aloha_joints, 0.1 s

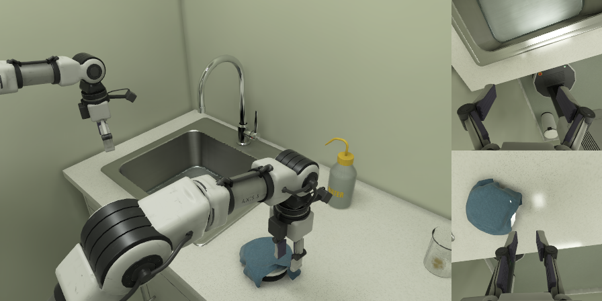R joints 138 14 59 -11 -79 0, 648 -388 1027, -1 0 -100, -12 -99 0, 32. L joints 154 -5 74 5 -80 -19, 578 200 1108, 0 0 -100, -35 -94 0, 96. Torso joints 519. Camera 210 -680 1632, 58 61 -54, 70 -71 -5
[2.690, -0.095, 1.296, 0.089, -1.390, -0.328, 1.00, 2.409, 0.247, 1.026, -0.188, -1.374, -0.008, 0.33, 0.519]

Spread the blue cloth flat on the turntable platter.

[2.689, -0.094, 1.296, 0.089, -1.390, -0.328, 1.00, 2.375, 0.168, 1.020, -0.126, -1.344, 0.132, 0.33, 0.519]
